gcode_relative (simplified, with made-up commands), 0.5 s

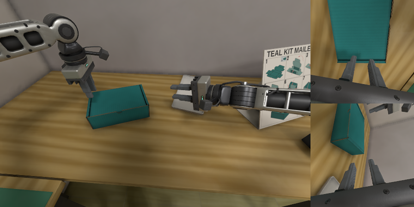R 489 -106 955, 56 77 -29, 18 23 96, 30. L 513 210 957, 5 0 -100, -100 3 -5, 29. Base. Head -4 43. Camera 123 -6 1242, 73 -5 -68, -7 -100 0

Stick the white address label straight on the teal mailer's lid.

T1 G91 G1 X0.0 Y-0.6 Z0.2
T2 G91 G1 X-0.1 Y-0.9 Z0.1
M100 (base) -55.0 8.6 -16.8
